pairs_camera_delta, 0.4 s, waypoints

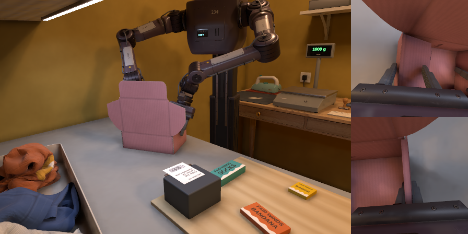R -206 99 1158, -10 99 -6, -93 -7 35, 9. L -3 60 1064, -31 95 0, -92 -30 27, 58. Base. Camera 442, -4 -96 -29

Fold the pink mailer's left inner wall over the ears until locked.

R: position x=+0 y=+3 z=+2 rotation rx=-0.2 ry=-0.5 rz=+0.0 grip=-1 | L: position x=+3 y=+29 z=+7 rotation rx=-5.3 ry=+4.0 rz=-12.8 grip=-18 | base forward=+0 left=+0 turn_left=+0.0
